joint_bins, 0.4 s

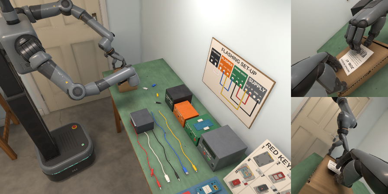R joints 20 37 -9 77 106 -72 -77, 581 -210 96, 13 53 -84, 26 80 54, 15, tips 18 32 123, 25 64 125, 6 63 124, -14 64 121. L joints 99 17 -119 64 -87 32 -124, 587 -91 94, -12 2 -99, -94 32 12, 41, tips 17 -19 123, 26 -77 126, 6 -75 124, -15 -76 121. Torso joints 724. Base. Camera 74 -1282 990, 39 62 -68, 84 -54 0

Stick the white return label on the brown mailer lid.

128 128 129 128 129 127 127 53 127 127 128 128 128 128 128 128 128 128 128 128 132 115 126 120 134 131 132 107 128 128 128 128 130 127 128 128 128 128 128 128 127 128 128 129
